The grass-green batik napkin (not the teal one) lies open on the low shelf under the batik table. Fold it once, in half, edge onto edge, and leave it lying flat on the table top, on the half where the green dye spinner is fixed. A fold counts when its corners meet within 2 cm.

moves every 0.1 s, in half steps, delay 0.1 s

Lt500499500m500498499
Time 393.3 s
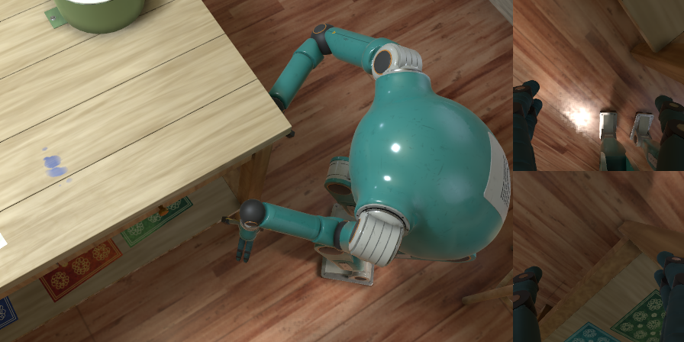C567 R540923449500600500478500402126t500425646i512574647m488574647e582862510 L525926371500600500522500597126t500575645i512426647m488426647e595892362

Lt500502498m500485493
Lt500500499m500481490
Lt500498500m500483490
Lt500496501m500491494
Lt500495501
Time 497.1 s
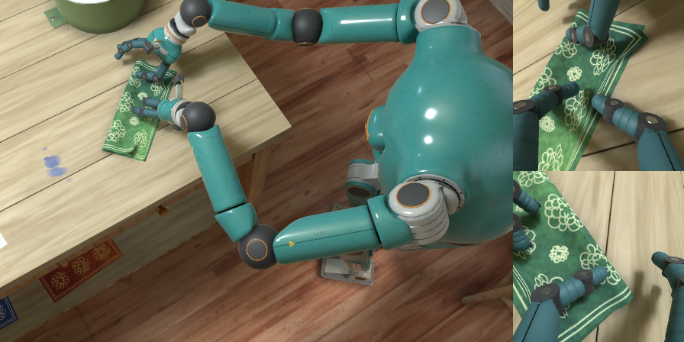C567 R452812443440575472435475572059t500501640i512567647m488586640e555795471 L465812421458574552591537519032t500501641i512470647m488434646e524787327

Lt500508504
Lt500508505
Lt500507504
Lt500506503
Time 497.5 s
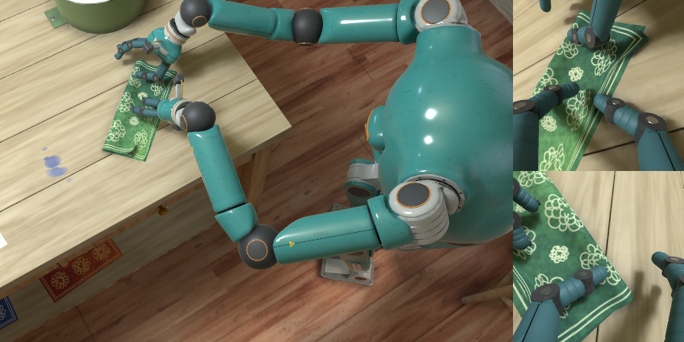C567 R452812443440575472435475572059t500501640i512567647m488586640e555795471 L465812421458574552591538520034t500504643i512470647m488434646e524786327

R499500502 Lt500504501
R497500503 Lt500503500
R497500505 Lt500502499
R497500505 L500504500t500501499
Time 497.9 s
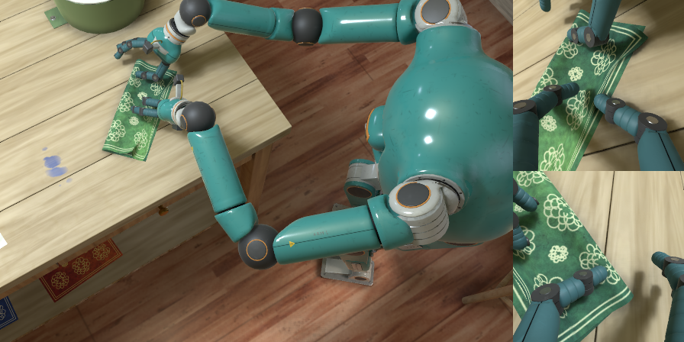C567 R451812443440575472435475572059t500501640i512567647m488586640e555795471 L465812421458574552591537520034t500504643i512470647m488434646e524786327

R495500506 Lt500501500
R495500506 Lt500500501
R495500506 Lt500500502
R495500506 Lt500500503
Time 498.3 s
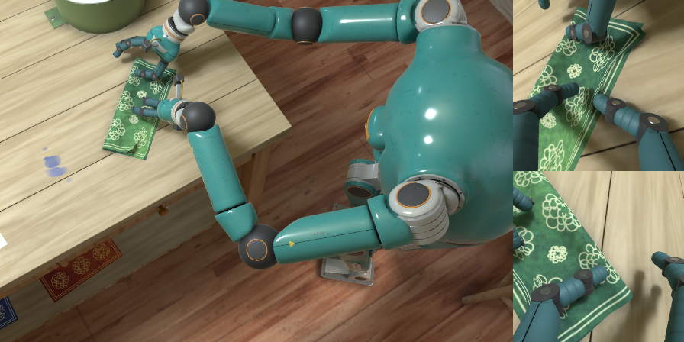C567 R451812444440575472435475572059t500501640i512567647m488586640e555794471 L465812421458574552591537519034t500503642i512470647m488434646e524787327

R495500506 Lt500500503
R497500505 Lt500502503
Lt500504502
R498500501 Lt500506501
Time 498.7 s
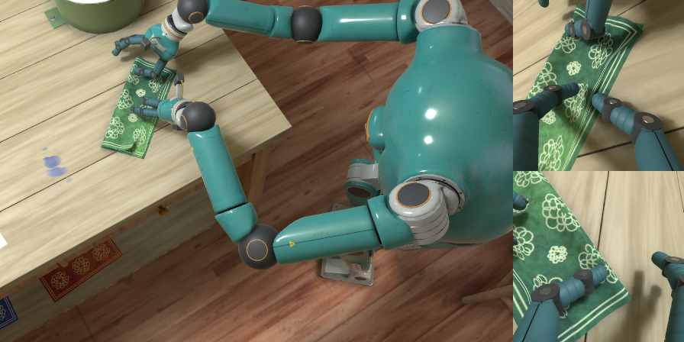C567 R450812445440575472435475572059t500501640i512567647m488586640e554793471 L466812421458574552591537519032t500501644i512470647m488434646e524787327

Lt500507500
Lt500508499
Lt500508499
Lt500506500
Lt500503501
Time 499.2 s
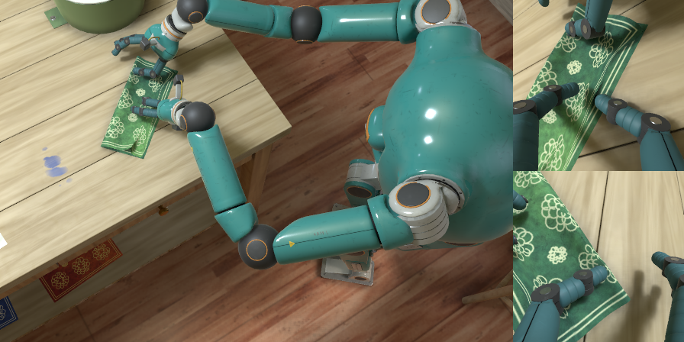C567 R450812445440575472435475572059t500501640i512567647m488586640e554793471 L465812421458574552591537520036t500506641i512470647m488434646e524787327

Lt500500502
hold
R500498500 Lt500501502
R500496500
R498490501
R501486502
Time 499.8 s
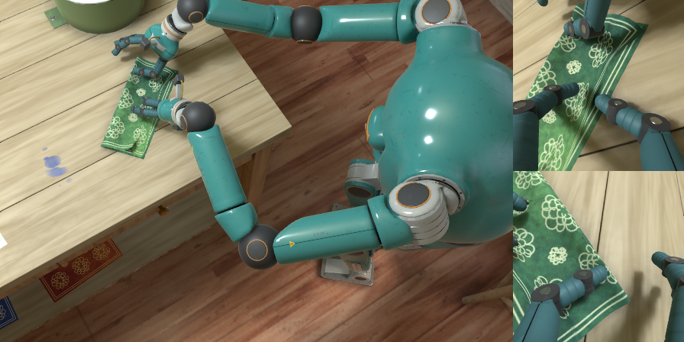C567 R450812445440575472435475572059t500501640i512567647m488586640e554793471 L466812421458574552591537519036t500505642i512470647m488434646e524787327

R508480506501500502500
R518476511501500504500
R533472519502500508500
R545470526503500512500
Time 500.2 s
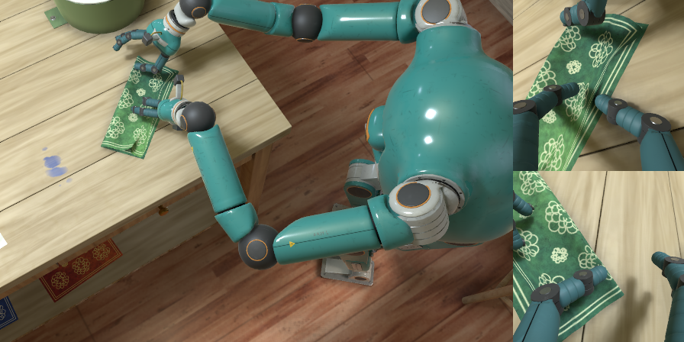C567 R452807446438574472436473572059t500501640i512567647m488586640e555794473 L466812421458574552591537519036t500505642i512470647m488434646e524787327

R558472529504500513500
R566478524505500515500
R572486516504500513500
R574490510503500512500
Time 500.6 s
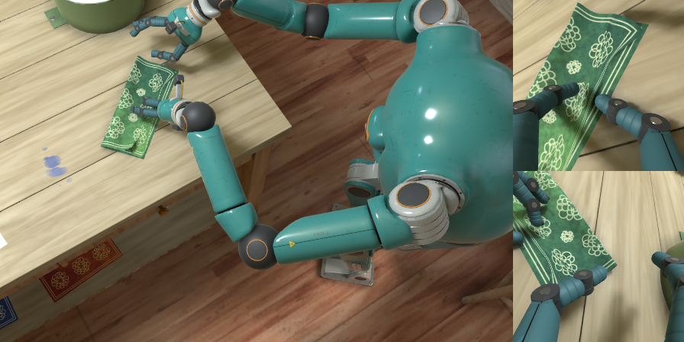C567 R463801452431568475439465571059t500501640i512567647m488586640e563803481 L466812421458574552591537519036t500505642i512470647m488434646e524787327

R573492506503500512500
R569496507503500512500
R550498506502498508500
R530498504501498504500
